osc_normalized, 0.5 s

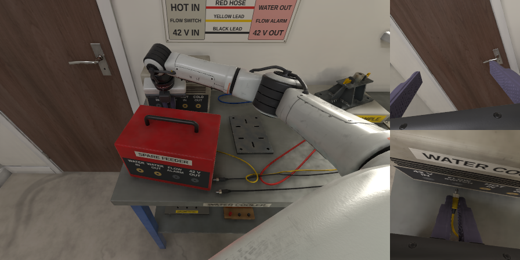R 658 -217 923, 32 -17 -93, -47 -88 0, 11. L 424 291 1395, 98 -13 -15, -17 -93 -31, 128. Base. Head -29 46. Camera 140 -39 1365, 61 -34 -72, -48 -87 0

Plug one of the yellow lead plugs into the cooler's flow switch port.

[0.095, -0.053, -0.013, 0.011, -0.002, 0.003, 1.00, 0.000, 0.000, 0.000, 0.000, 0.000, 0.000, -1.00, 0.000, 0.000, 0.000, 0.000, 0.000]
